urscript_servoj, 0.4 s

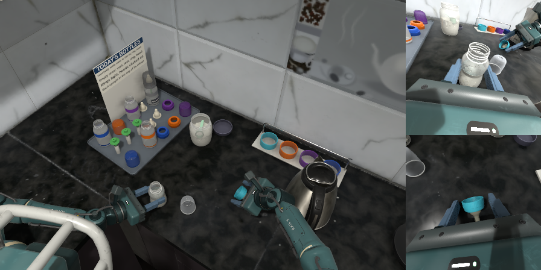R joints 95 42 -119 79 -41 32 -77, 599 -151 28, 32 63 -71, 95 -20 25, 66. L joints 50 57 -85 127 -25 -41 -91, 474 100 49, 84 -49 -24, -50 -87 0, 51. Torso joints 354. Base. Camera 47 -276 998, 58 27 -77, 40 -92 -2
servoj([1.6644, 0.7244, -2.0690, 1.3787, -0.7146, 0.5524, -1.3411]) # right
rq_move(102) # right
servoj([0.8653, 0.9866, -1.4789, 2.2106, -0.4278, -0.7194, -1.5968]) # left
rq_move(138) # left
set_torso([0.354])
set_base([0.000, 0.000, 0.0000])

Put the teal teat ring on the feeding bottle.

servoj([1.6607, 0.7229, -2.0663, 1.3731, -0.7132, 0.5542, -1.3447]) # right
rq_move(131) # right
servoj([0.8691, 0.9849, -1.4857, 2.2044, -0.4137, -0.7152, -1.6037]) # left
rq_move(155) # left
